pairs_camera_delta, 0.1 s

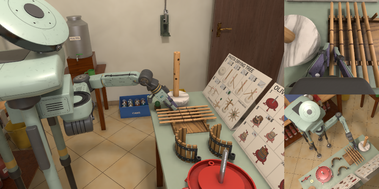R 179 72 1198, 65 66 38, 8 44 -89, 11. Base. Camera 648, -5 -89 -45

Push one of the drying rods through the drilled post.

position x=-13 y=-18 z=-13 rotation rx=-0.5 ry=-0.8 rz=-0.6 grip=-10 | base forward=+0 left=+0 turn_left=+0.0
